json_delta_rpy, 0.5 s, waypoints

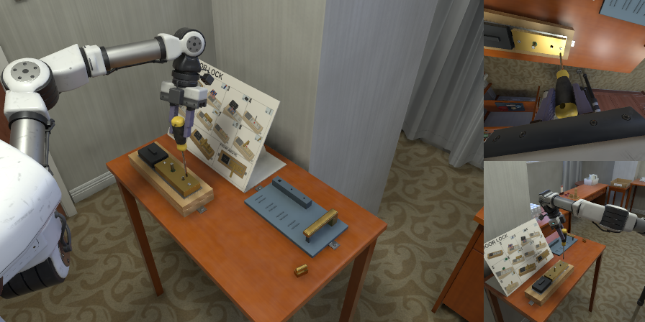R 719 51 263, -40 -1 -92, 5 -100 -1, 33. Base. Camera 79 -504 865, 65 38 -65, 48 -88 -4

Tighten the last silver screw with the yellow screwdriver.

{"arm": {"position": {"x": -1.8, "y": -1.0, "z": -6.0}, "rotation": {"roll": 0.0, "pitch": 0.1, "yaw": 5.4}, "grip": 0.00}, "base": {"forward": 0.0, "left": 0.2, "turn_left": 0.0}}
